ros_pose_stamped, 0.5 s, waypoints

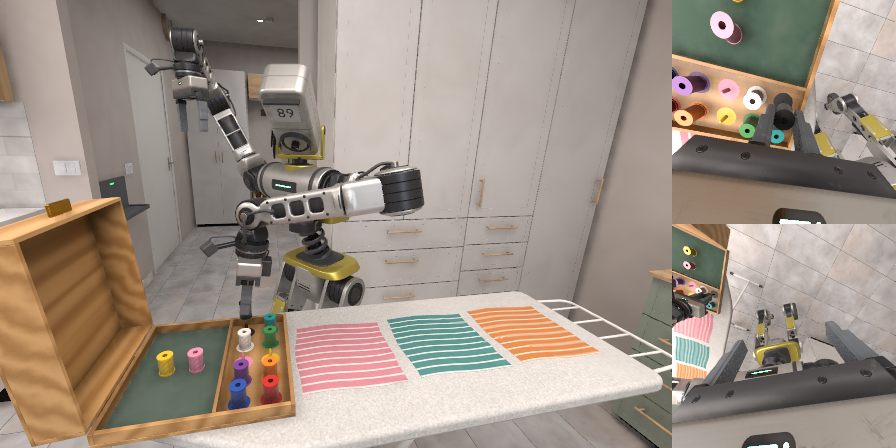R 316 -129 1338, 0 0 -100, 0 -100 0, 110. L 386 203 957, 11 -9 -99, -57 -82 1, 25. Base. Camera 708 748 1310, -72 -64 -26, -67 74 2
right_pose: {position: {x: 0.3159, y: -0.1290, z: 1.3378}, orientation: {x: -1.000, y: 0.000, z: 0.000, w: 0.001}}
right_gripper: {position: 0.1100}
left_pose: {position: {x: 0.3858, y: 0.2026, z: 0.9571}, orientation: {x: 0.952, y: -0.297, z: 0.067, w: 0.026}}
left_gripper: {position: 0.0252}
base: {forward: 0.0000, left: 0.0000, turn_left: 0.000}

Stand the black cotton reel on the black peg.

right_pose: {position: {x: 0.3159, y: -0.1291, z: 1.3379}, orientation: {x: -1.000, y: 0.000, z: 0.000, w: 0.001}}
left_pose: {position: {x: 0.3856, y: 0.2025, z: 0.9494}, orientation: {x: 0.952, y: -0.297, z: 0.067, w: 0.025}}
left_gripper: {position: 0.0202}
